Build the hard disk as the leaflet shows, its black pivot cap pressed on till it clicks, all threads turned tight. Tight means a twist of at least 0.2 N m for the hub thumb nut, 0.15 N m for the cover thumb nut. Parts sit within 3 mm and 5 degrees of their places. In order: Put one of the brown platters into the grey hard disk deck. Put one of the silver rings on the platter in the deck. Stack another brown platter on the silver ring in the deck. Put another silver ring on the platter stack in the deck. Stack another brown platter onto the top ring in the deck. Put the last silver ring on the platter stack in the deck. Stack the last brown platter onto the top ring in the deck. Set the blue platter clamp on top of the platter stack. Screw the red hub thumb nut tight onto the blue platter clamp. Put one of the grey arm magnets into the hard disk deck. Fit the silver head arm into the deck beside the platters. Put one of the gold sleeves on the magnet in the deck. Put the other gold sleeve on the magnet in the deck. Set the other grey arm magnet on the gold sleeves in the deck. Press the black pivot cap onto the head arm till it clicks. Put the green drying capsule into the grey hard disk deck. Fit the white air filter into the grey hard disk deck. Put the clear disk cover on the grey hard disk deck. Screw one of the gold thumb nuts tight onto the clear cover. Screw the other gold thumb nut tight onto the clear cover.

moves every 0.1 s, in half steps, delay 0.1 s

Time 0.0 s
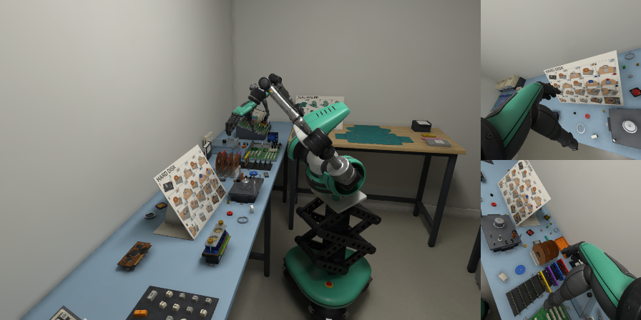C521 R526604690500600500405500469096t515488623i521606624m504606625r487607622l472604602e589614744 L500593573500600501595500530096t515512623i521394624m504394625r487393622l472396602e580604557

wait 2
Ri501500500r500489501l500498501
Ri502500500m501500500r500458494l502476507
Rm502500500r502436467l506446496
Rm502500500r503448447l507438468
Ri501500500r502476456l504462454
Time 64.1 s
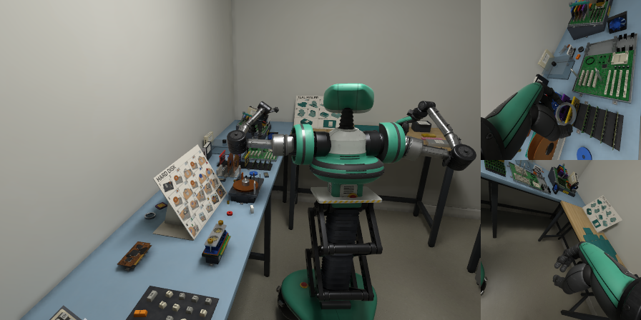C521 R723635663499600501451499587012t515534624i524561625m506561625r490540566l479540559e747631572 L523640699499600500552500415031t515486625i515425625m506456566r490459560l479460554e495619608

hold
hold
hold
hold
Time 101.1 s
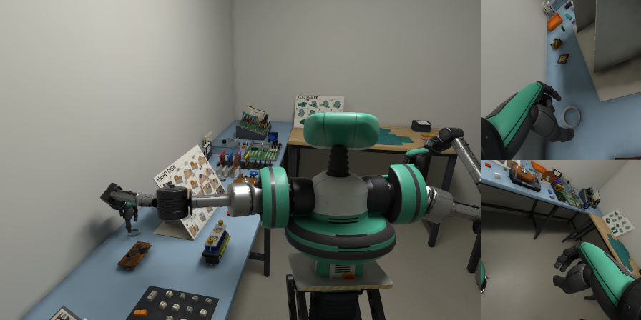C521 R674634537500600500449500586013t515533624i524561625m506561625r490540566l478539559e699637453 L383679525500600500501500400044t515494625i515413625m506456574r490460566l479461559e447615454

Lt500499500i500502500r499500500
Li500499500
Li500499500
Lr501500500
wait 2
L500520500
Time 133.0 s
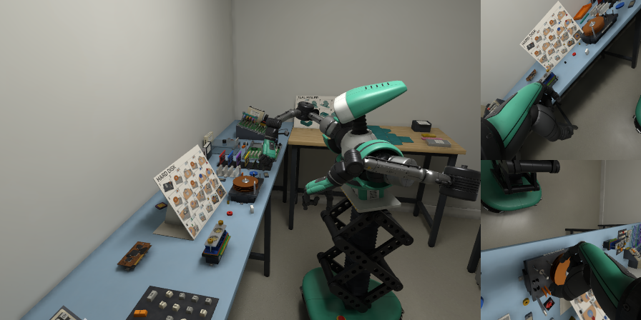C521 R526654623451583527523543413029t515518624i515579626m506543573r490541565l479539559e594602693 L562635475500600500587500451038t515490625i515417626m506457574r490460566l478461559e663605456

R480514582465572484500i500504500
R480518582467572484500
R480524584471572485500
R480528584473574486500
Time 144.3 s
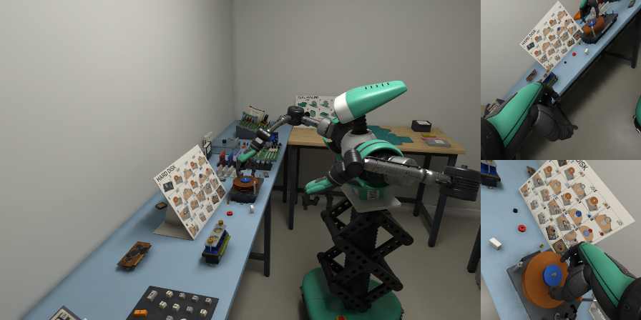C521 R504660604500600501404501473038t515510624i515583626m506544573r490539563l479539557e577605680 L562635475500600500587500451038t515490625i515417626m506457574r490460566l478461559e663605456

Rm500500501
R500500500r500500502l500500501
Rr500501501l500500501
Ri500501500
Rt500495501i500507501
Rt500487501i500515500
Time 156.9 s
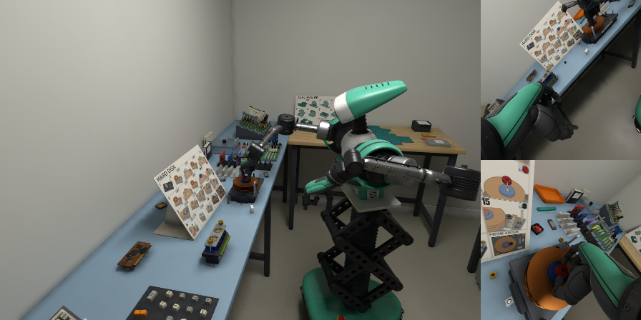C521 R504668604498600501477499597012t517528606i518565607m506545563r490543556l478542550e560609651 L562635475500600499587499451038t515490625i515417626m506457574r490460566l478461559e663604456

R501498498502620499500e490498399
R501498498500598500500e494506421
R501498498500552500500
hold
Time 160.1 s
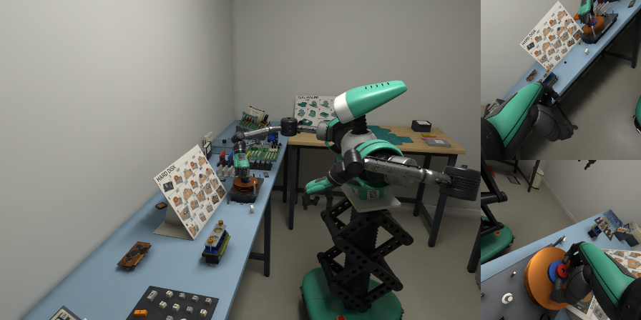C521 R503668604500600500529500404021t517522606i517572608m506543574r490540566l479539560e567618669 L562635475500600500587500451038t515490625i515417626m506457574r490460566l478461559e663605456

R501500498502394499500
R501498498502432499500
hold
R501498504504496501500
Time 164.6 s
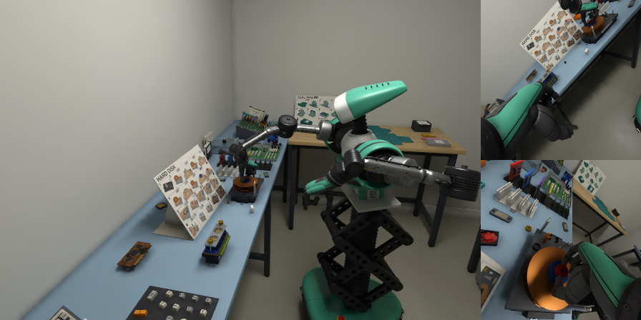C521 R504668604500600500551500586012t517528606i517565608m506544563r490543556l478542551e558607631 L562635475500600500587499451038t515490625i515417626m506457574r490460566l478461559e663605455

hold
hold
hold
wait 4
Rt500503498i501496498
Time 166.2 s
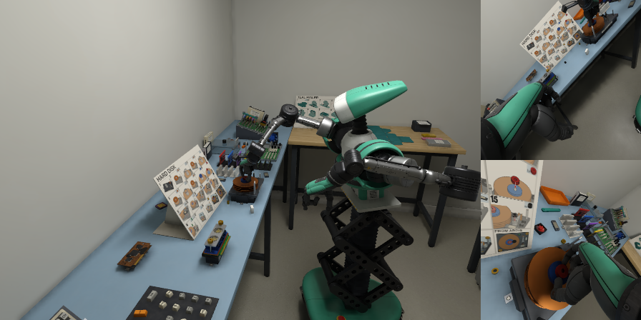C521 R504668604500600500451500587019t517523607i517570607m507544565r490542557l478541551e562596647 L562635475500600500587500451038t515490625i515417626m506457574r490460566l478461559e663605455

R500498500500388500500m500500506r500497504l501498504
R500498500500388500500m500500505r500498504l501499504e545502590
R500500500498388499500l501499504
R500500500498394499500l500501503e545518575
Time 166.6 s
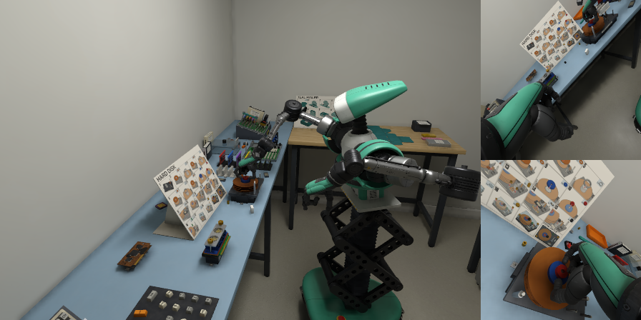C521 R504668604501600501403500522021t517522607i517572607m506543573r490539563l479539557e570594666 L562635475500600500587500451038t515490625i515417626m506457574r490460566l478461559e663605455

R499500502498400501500r500500502l500500501
R498500501498408501500l500500501
R498500501498416499500r500501501
R496500501498422499500r500501501
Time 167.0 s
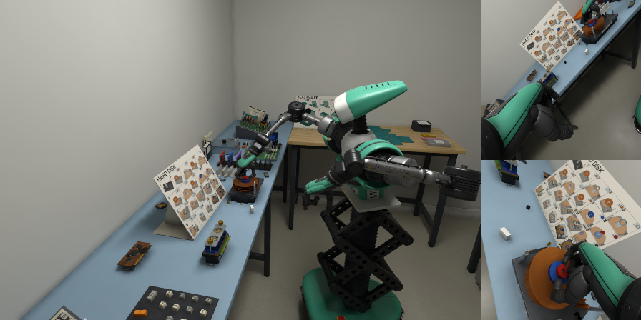C521 R504668604500600501412500452021t517522607i517572607m506543574r490539565l479539559e578599679 L562635475500600500587500451038t515490625i515417626m506457574r490460566l478461559e663605455

R496500501500422500500e493554508
R498500501500418500500
R499502502500414500500
R498500499500402500500
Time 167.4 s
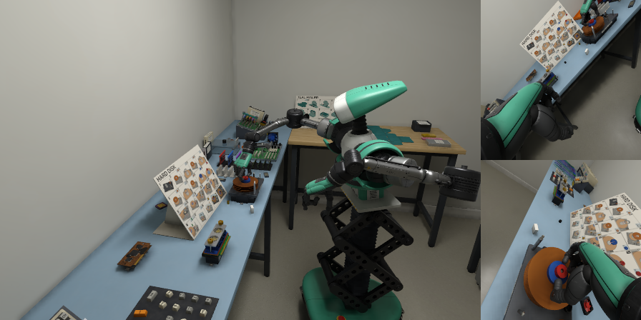C521 R503668604500600501454501411021t517522607i517572607m506543574r490540566l479539560e577609681 L562635475500600500587500451038t515490625i515417626m506457574r490460566l478461559e663605455

R499502498500392500500
R501500496498386499500
R501500498500386500500e441512393
R501500498502386501500
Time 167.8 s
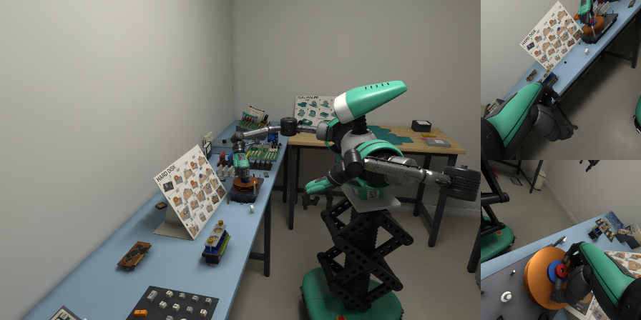C521 R503668604500600499531499405021t517522607i517572607m506543574r490540566l479539560e567617668 L562635475500600500587499451038t515490625i515417626m506457574r490460566l478461559e663605456

R502500499502396501500
R502500499502438499500
R500498500502478499500
hold
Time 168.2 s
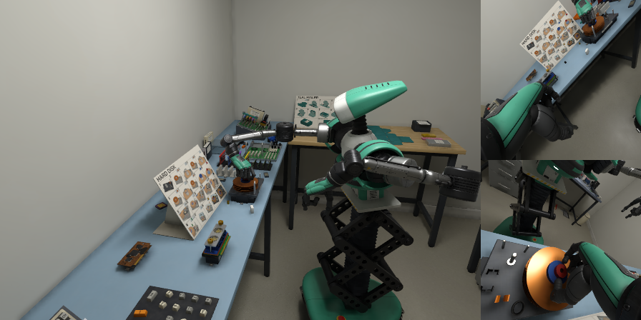C521 R504668603500600499578499438021t517522607i517572607m506543574r490540566l479539560e558618646 L562635475500600500587499451038t515490625i515417626m506457574r490460566l478461559e663605456

hold
hold
Rt500501500
Rt500505500i500495500
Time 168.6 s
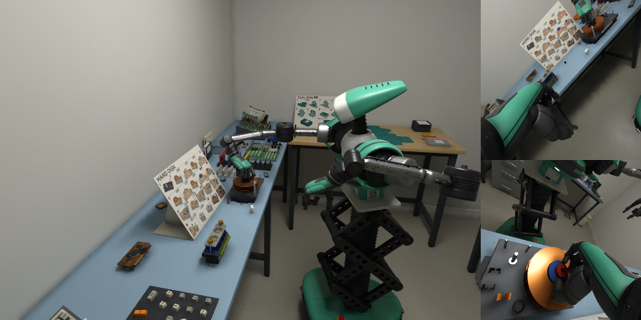C521 R504668603501600499579499438021t517522607i517572607m506543574r490540566l479539560e558618645 L562635475500600500587499451038t515490625i515417626m506457574r490460566l478461559e663605456

hold
Ri500495500
Rt500502500i500495500
Ri500495500
Rt500498500i500499500
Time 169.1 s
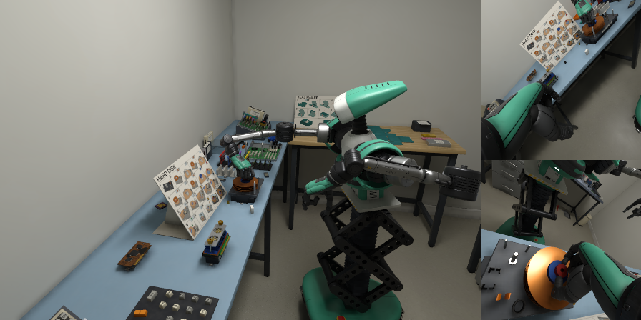C521 R503668603500600499579499438013t517527607i517566608m506543574r490540566l479539560e558618645 L562635475500600500587500451038t515490625i515417626m506457574r490460566l478461559e663605455

Rt500501498i500498498m500501499r500500499l500500499
Rt500504497i501495497m500500497r500500497l501500497
Rt500505498i501494497
Rt500505499i501492498m500500497r500500497l501501497
R499500502502528501500t501505499m500500497r500500497l501501497e512494539
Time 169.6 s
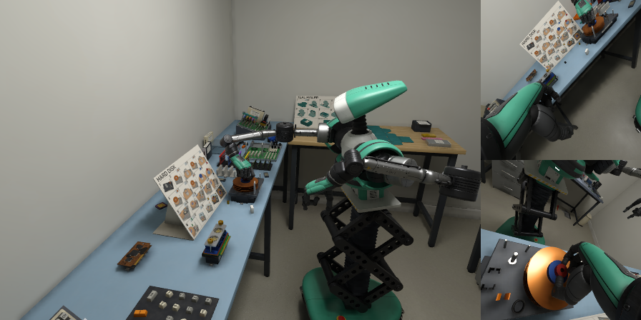C521 R503668603500600500579499438012t517527605i517565607m507543571r490540563l479539557e558618645 L562635475500600500587500451038t515490625i515417626m506457574r490460566l478461559e663605455

R499500502501574502500m500500497r500500497
R499500504499604502500t501506498i501493497m500500497r500500497l500500498e543494625
R501500504498614499500m500500497r500500497l500500498
R501500504498614499500m500500497l500500498e561484605
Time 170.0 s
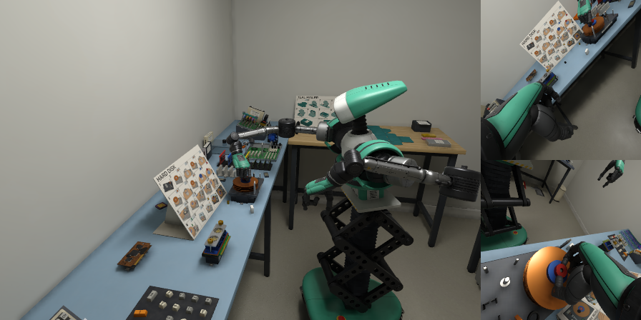C521 R503668604500600501535501406012t517528606i517565608m507543567r491540560l479540554e563617661 L562635475500600500587500451038t515490625i515417626m506457574r490460566l478461559e663605455

R501498502498614501500
R502498501498606501500t501505498m500501497r499501498l500501499e553456563
R502498501498592501500
R502498499498584501500
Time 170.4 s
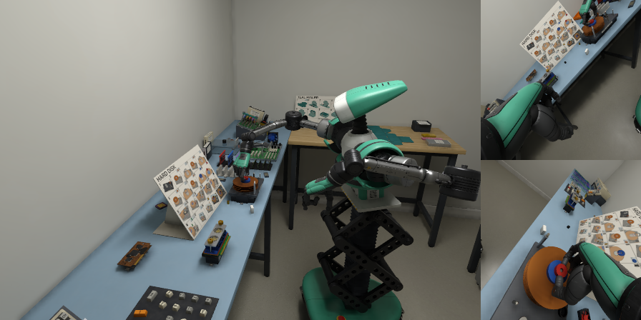C521 R503668604500600501457501410012t517528606i517565608m507544564r490540557l479540552e574611678 L562635475500600500587499451038t515490625i515417626m506457574r490460566l478461559e663605455

R502498499498580501500m500501499r500501499l500501499e517452507
R505498497500578500500
R503498497500580500500e496450478
R503500497500586500500r500502499
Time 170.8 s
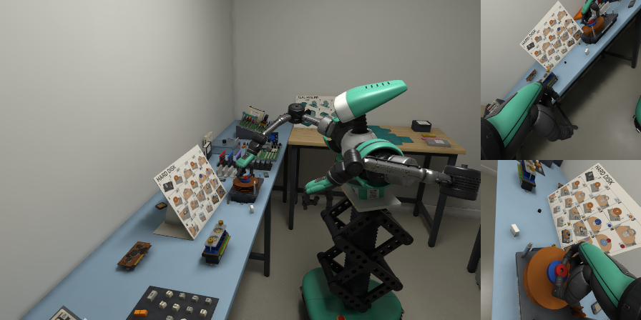C521 R503668605501600500414501449012t516528606i517565608m507545563r490541556l478542551e578602681 L562635475500600500587499451038t515490625i515417626m506457574r490460566l478461559e663604455

R502498499502590501500e477464456
R502498499502598501500
R501500496502606501500e458478428
R501500496502612501500
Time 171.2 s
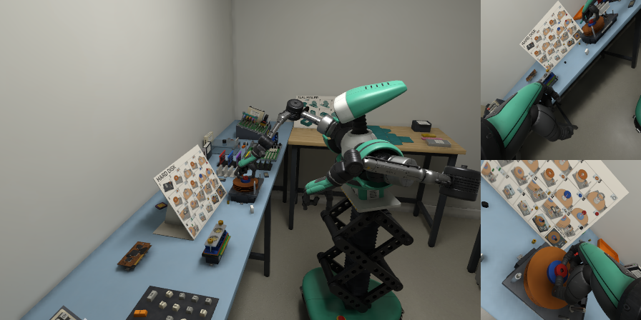C521 R504668605500600499401501515012t517528606i517565608m507545563r490543556l478542551e574594672 L562635475500600500587499451038t515490625i515417626m506457574r490460566l478461559e663605455

R501498496502614501500e454494406
R501498498502614499500
R499500498502614499500e463518406
R499500498502616499500
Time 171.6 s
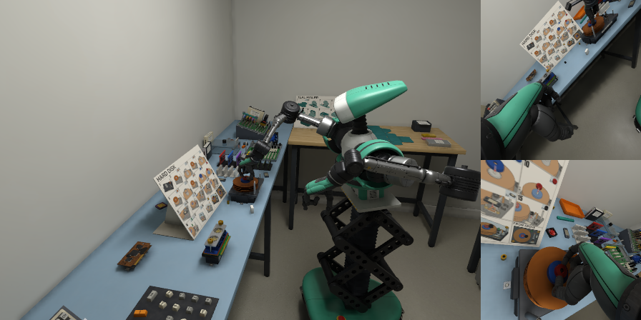C521 R504668605500600499445501583012t517528606i517565608m507545563r490543556l478542551e565594654 L562635475500600500587500451038t515490625i515417626m506457574r490460566l478461559e663605455

R499500498502616499500e473538413
R499500498501614498500
R499500498500614500500
R501500498500590500500
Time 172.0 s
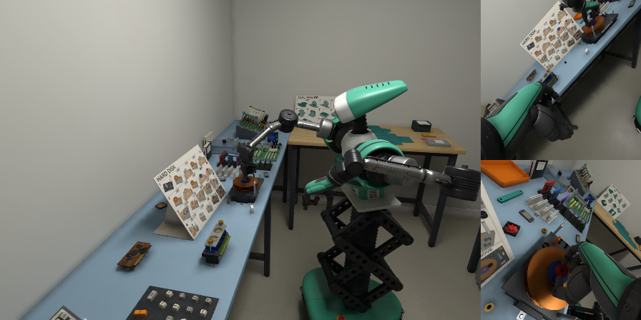C521 R504668604500600500525500597012t516528606i517565608m507545563r490543556l478542551e559601637 L562635475500600500587500451038t515490625i515417626m506457574r490460566l478461559e663604455

R500500500501544498500
R500500500501512498500
hold
hold
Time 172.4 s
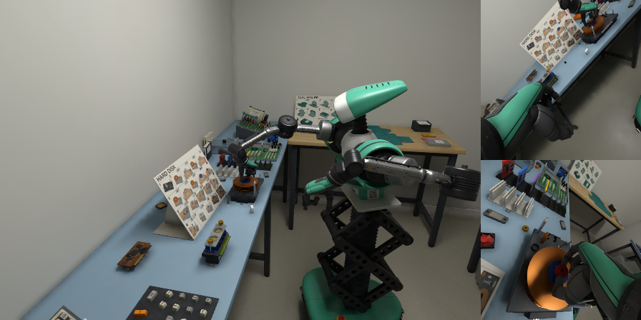C521 R504668604500600500553500585012t517528606i517565608m507545563r490543556l478542551e558607630 L562635475500600500587500451038t515490625i515417626m506457574r490460566l478461559e663604455

Rt501503499i501496499
R500500500500490500500t499500500i500499500
R499500502500452500500t500499500i500501500e504472522
R499500502500414500500t500498500i500501500
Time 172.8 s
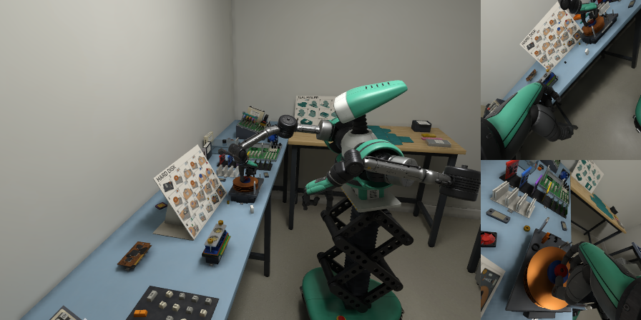C521 R504668604500600500547500588013t516528606i517566608m507545563r490543556l478542551e558607631 L562635475500600500587500451038t515490625i515417626m506457574r490460566l478461559e663604455

R499500502500394500500t500497500i500502499
R499498502498388499500t499497500i499503499e521452571 Le498500499
R501498502500386500500t499496500i499505500m500499504r500498504l500499503
R502498501500386500500t500497500m500498507r500499504
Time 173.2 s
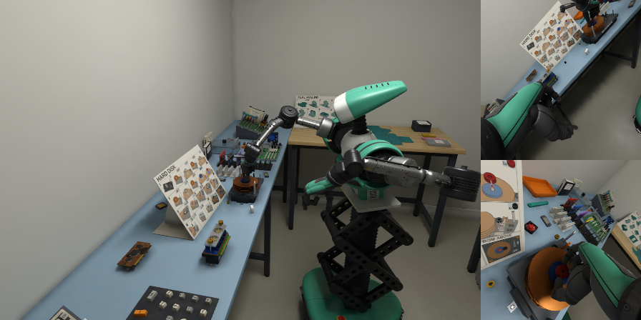C521 R504668604500600500471500596018t516524606i517569607m507545563r490543556l478542551e561597643 L562635475500600500587500451038t515490625i515417626m506457574r490460566l478461559e663605455

R502500501500388500500i500502500m500498507r500498507l501498506e537480590
R500498500500388500500m500500506
R500498500498388499500m500500505r500500504l500500503e546500592
R500500500498388499500r500500502l500500502
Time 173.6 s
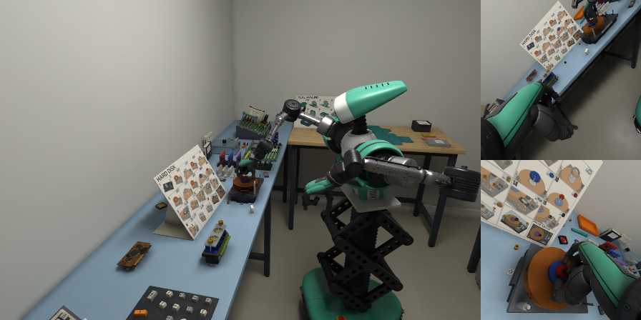C521 R504668604500600501409500542021t516522606i517572608m507543571r490541563l479539557e568593661 L562635475500600500587500451038t515490625i515417626m506457574r490460566l478461559e663605455

R500500500498394499500r500500502l500500502
R499500502498400499500e535524558
R498500501498410499500
R496498501498420501500r500499501
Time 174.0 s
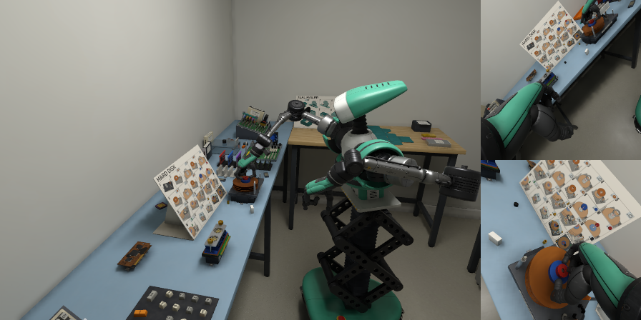C521 R504668604501600501406501466021t516522606i517572608m507543574r490541565l478539559e577596677 L562635475500600500587500451038t515490625i515417626m506457574r490460566l478461559e663605455

R496498499498424501500
R496500499498422499500e494564513
R498502501500420500500e486580504
R499504504500416500500
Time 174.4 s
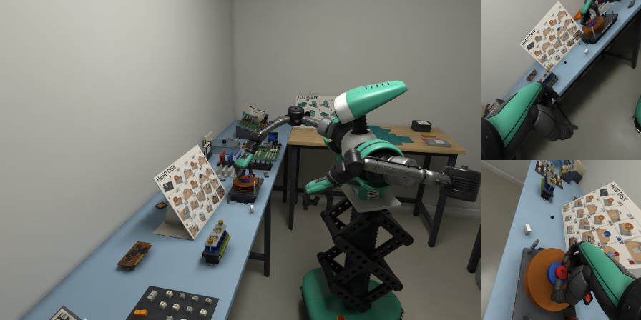C521 R503668604500600500440500420021t516522606i517572608m507543574r490540566l479539559e578605681 L562635475500600500587500451038t515490625i515417626m506457574r490460566l478461559e663605455

R498500501500404500500
R499500498500392500500
R501500496500386500500
R501502496500386500500e443510396
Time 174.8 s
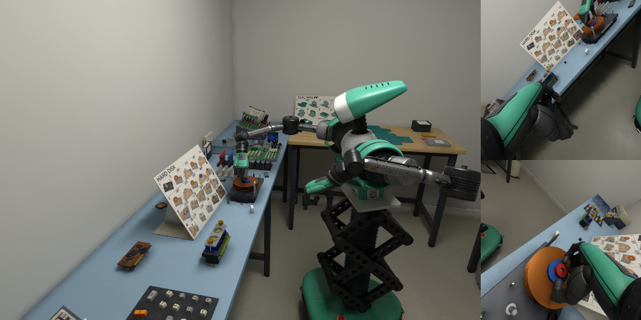C521 R503668604500600500508500400021t516522606i517572608m507543574r490540566l479539559e570617673 L562635475500600500587500451038t515490625i515417626m506457574r490460566l478461559e663605455

R501500498500386500500
R501498498502394501500
R502498499502432501500
hold
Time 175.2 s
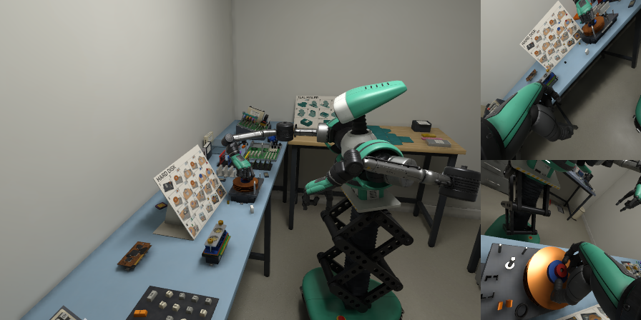C521 R503668603500600498576499435021t516522606i517572608m507543574r490540566l479539559e559619650 L562635475500600500587499451038t515490625i515417626m506457574r490460566l478461559e663605455

hold
hold
R500500500502500501500
hold
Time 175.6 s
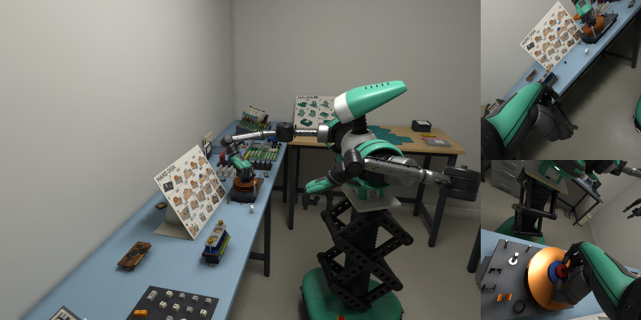C521 R504668604500600499579500438021t516522606i517572608m507543574r490540566l479539559e558619646 L562635475500600500587500451038t515490625i515417626m506457574r490460566l478461559e663605455

R499500498
hold
R500502500
hold
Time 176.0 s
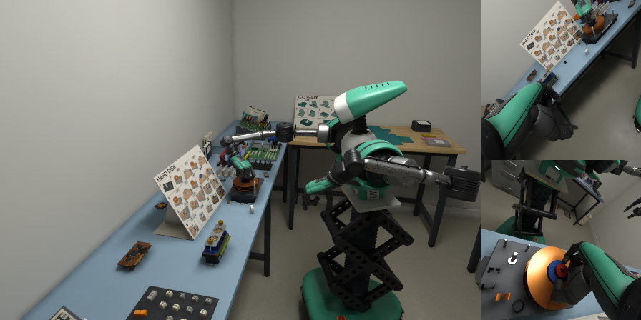C521 R503668603500600500579500438021t516522606i517572608m507543574r490540566l479539559e558619645 L562635475500600500587500451038t515490625i515417626m506457574r490460566l478461559e663605455

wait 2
Rt501505500i500495500
hold
Ri501495500
Ri500495500
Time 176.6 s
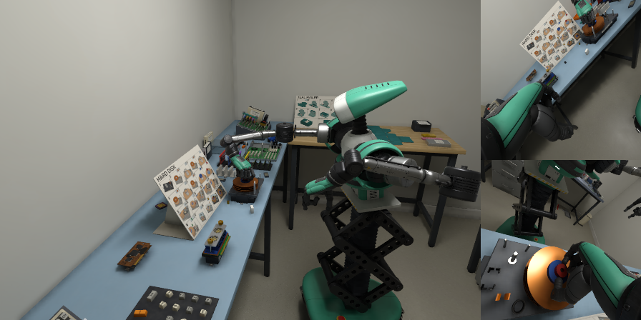C521 R503668603500600500579500438016t517525607i517568608m507543574r490540566l479539559e558619645 L562635475500600500587500451038t515490625i515417626m506457574r490460566l478461559e663605455

Rt500501500i500495500
Rt500498500i500499500
Rt500501498i501498498m500500499r500501499l500500499
Rt500504498i501495497m500500497r500500497l501500497
R499500502500524500500t500505498i501494497
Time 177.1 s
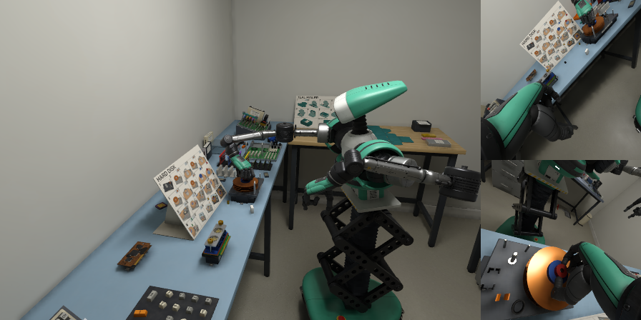C521 R504668603500600500579500438013t517526606i518565607m507543573r490540565l478539559e558619645 L562635475500600500587500451038t515490625i515417626m506457574r490460566l478461559e663605455

R499498502500568500500t500506499i501493498m500500497r500500497e523496586
R499498504500602500500i501492498m500500497r500500497l500500498
R501498504498612499500m500500497r500500497l500500498e556492622
R501498502498614501500t501506498m500500497r500500497l500500498
